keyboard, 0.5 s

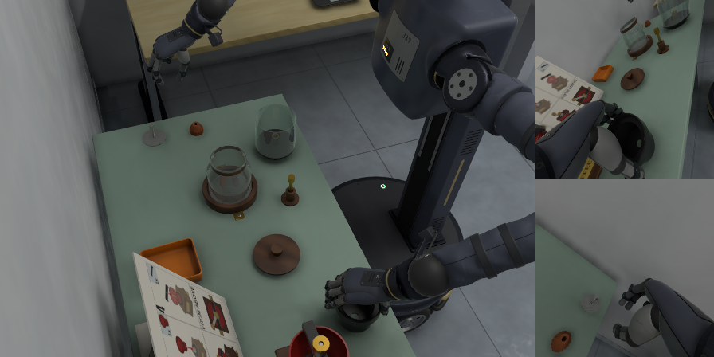R -240 955 1112, -13 99 -4, -94 -14 -31, 32, tips 15 23 124, 24 70 125, 6 70 125, -10 40 66, -21 39 60. L 191 1042 538, 0 100 0, 93 0 -38, 89, tips 15 8 124, 21 -96 125, 4 -96 125, -12 -94 121, -28 -98 105. Camera 1107, 1 77 63, 100 -1 0

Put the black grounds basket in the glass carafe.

L> x17 thumb 1 -33 2 index -1 20 0 middle 1 10 0 ring 0 5 1 little 0 5 2
